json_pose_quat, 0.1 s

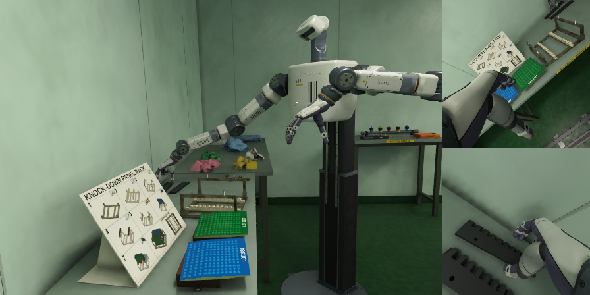R 575 -655 862, 2 -2 -100, 75 -66 3, 61, tips 15 9 124, 23 84 126, 6 84 125, -10 40 66, -21 40 59. L 476 294 1174, 0 -1 -100, -64 77 0, 96, tips 15 12 123, 21 -106 124, 4 -106 125, -13 -107 122, -28 -104 102. Base. Camera 1317 1003 1336, -56 -81 -16, -82 57 -5
{"right": {"position": [0.575, -0.655, 0.862], "rotation": [0.013, 0.912, 0.410, 0.005], "gripper": 0.061, "thumb": [0.015, 0.009, 0.124], "index": [0.023, 0.084, 0.126], "middle": [0.006, 0.084, 0.125], "ring": [-0.010, 0.040, 0.066], "little": [-0.021, 0.040, 0.059]}, "left": {"position": [0.476, 0.294, 1.174], "rotation": [0.000, 0.340, -0.940, 0.003], "gripper": 0.096, "thumb": [0.015, 0.012, 0.123], "index": [0.021, -0.106, 0.124], "middle": [0.004, -0.106, 0.125], "ring": [-0.013, -0.107, 0.122], "little": [-0.028, -0.104, 0.102]}, "base": [0.000, 0.000, 0.000]}

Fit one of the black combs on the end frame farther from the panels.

{"right": {"position": [0.574, -0.657, 0.841], "rotation": [0.017, 0.910, 0.414, 0.003], "ring": [-0.010, 0.041, 0.066], "little": [-0.022, 0.039, 0.059]}, "left": {"position": [0.477, 0.294, 1.174]}}
